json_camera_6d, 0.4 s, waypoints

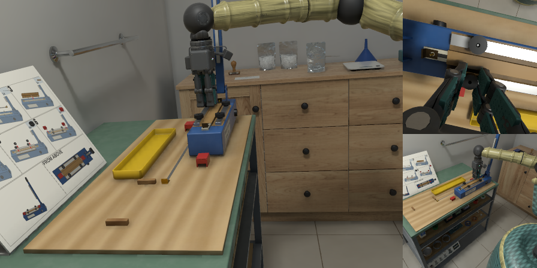R 16 -101 1246, 10 96 28, -25 29 -92, 21. Base. Camera 353, -10 -96 -28
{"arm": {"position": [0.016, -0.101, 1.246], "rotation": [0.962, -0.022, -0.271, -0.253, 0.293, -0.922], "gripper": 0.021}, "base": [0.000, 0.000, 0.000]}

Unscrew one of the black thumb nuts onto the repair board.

{"arm": {"position": [0.016, -0.101, 1.246], "rotation": [0.936, 0.004, -0.351, -0.337, 0.293, -0.895], "gripper": 0.031}, "base": [0.000, 0.000, 0.000]}
